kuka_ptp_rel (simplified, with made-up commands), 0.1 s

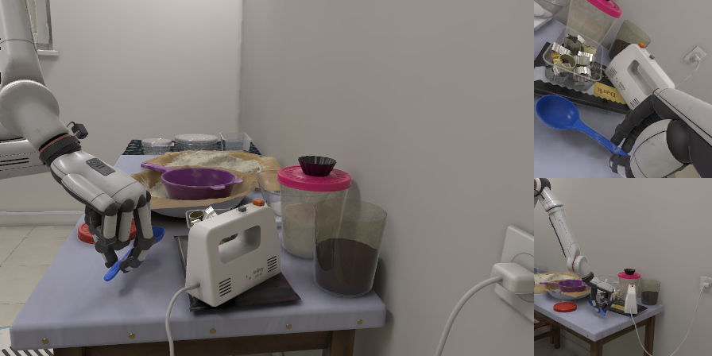R joints 100 28 127 97 29 -147, 77 -517 53, 2 -3 -100, 51 -86 3, 11, tips 21 49 176, 34 80 178, 9 81 178, -14 58 81, -31 58 74. Torso joints 521. Camera -296 -1159 395, 73 63 -26, 66 -75 5

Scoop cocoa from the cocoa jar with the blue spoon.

PTP_REL {A1 -0.09, A2 -2.72, A3 -0.48, A4 -6.98, A5 -0.26, A6 7.88}
GRIP(0.0)
SET_ring({ring_x -0.9, ring_y 1.7, ring_z -1.3})
SET_little({little_x -0.4, little_y 0.9, little_z -0.7})
